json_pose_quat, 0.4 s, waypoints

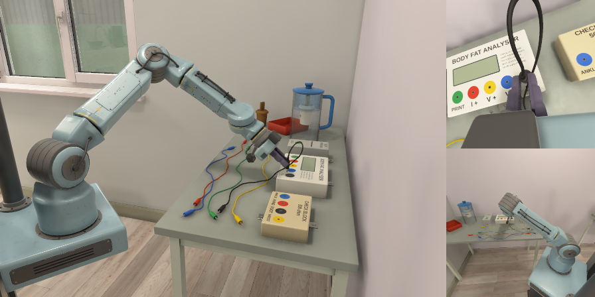R 667 -194 873, 41 -66 -62, -85 -53 0, 11. Base. Camera -16 -880 1268, 51 78 -35, 84 -55 0
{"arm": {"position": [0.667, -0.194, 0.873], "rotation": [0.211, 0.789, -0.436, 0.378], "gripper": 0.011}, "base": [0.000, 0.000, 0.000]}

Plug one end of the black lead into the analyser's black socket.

{"arm": {"position": [0.671, -0.201, 0.870], "gripper": 0.000}}
